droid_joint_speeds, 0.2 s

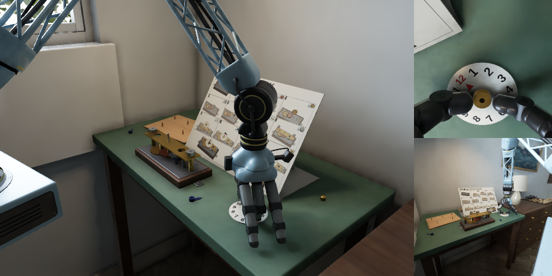R joints 8 40 -36 118 40 36 59, 514 -348 10, 0 1 -100, -67 -74 -1, 23, tips 0 -24 158, 30 125 157, 0 22 160, -30 124 157. Torso joints 459. Base. Camera -81 -659 494, 74 54 -40, 59 -80 0

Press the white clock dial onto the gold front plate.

[0.00, 0.00, 0.00, 0.00, 0.00, 0.00, 0.00, 0.89, 0.000, 0.007, 0.001, 0.000, 0.000, 0.000, 0.000, -0.011, 0.000, 0.000, 0.000, 0.000, 0.000, 0.000, 0.000, 0.00]
